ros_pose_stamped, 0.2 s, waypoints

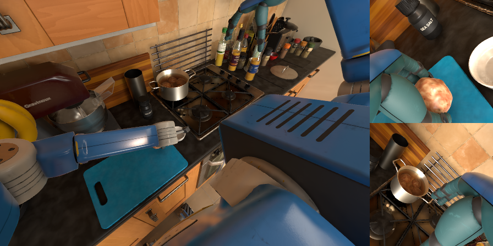R 348 -504 410, 0 0 -100, 100 0 0, 96, tips 15 -12 123, 21 106 124, 4 106 125. L 444 -191 39, 0 0 -100, -100 1 0, 41, tips 15 -18 124, 21 -74 125, 4 -74 125. Base. Camera 111 -55 590, 48 -42 -77, -66 -75 0
right_pose: {position: {x: 0.3485, y: -0.5043, z: 0.4095}, orientation: {x: -0.707, y: -0.707, z: 0.000, w: 0.002}}
right_gripper: {position: 0.0960}
right_thumb: {thumb_x: 0.0150, thumb_y: -0.0120, thumb_z: 0.1231}
right_index: {index_x: 0.0212, index_y: 0.1056, index_z: 0.1243}
right_middle: {middle_x: 0.0040, middle_y: 0.1063, middle_z: 0.1253}
left_pose: {position: {x: 0.4437, y: -0.1906, z: 0.0391}, orientation: {x: -0.705, y: 0.709, z: -0.001, w: 0.001}}
left_gripper: {position: 0.0408}
left_thumb: {thumb_x: 0.0154, thumb_y: -0.0182, thumb_z: 0.1239}
left_index: {index_x: 0.0214, index_y: -0.0736, index_z: 0.1247}
left_middle: {middle_x: 0.0043, middle_y: -0.0744, middle_z: 0.1247}
base: {forward: 0.0000, left: 0.0000, turn_left: 0.000}

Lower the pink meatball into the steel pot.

right_pose: {position: {x: 0.3481, y: -0.5040, z: 0.4098}, orientation: {x: -0.707, y: -0.707, z: 0.000, w: 0.001}}
left_pose: {position: {x: 0.4451, y: -0.1729, z: 0.0819}, orientation: {x: -0.705, y: 0.709, z: 0.000, w: 0.001}}
left_gripper: {position: 0.0234}
left_thumb: {thumb_x: 0.0160, thumb_y: -0.0284, thumb_z: 0.1226}
left_index: {index_x: 0.0212, index_y: -0.0669, index_z: 0.1239}
left_middle: {middle_x: 0.0043, middle_y: -0.0706, middle_z: 0.1239}
